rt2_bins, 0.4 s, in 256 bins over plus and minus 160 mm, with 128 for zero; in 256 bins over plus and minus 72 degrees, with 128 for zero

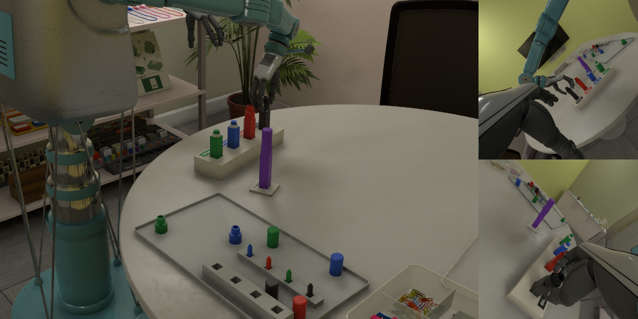R 464 -287 126, 0 1 -100, -99 -15 0, 35, tips 15 21 124, 21 72 125, 4 72 125. L 479 -11 234, 1 -26 -97, -4 97 -26, 96, tips 15 12 123, 21 -106 124, 4 -106 125. Base. Camera -721 -1360 747, 64 63 -45, 71 -70 2

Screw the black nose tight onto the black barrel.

0 128 127 128 127 128 131 166 129 129 128 128 127 128 129 127 128 128 128 128 128 128 128 0 128 128 128 128 128 128 128 128 128 128 128 128
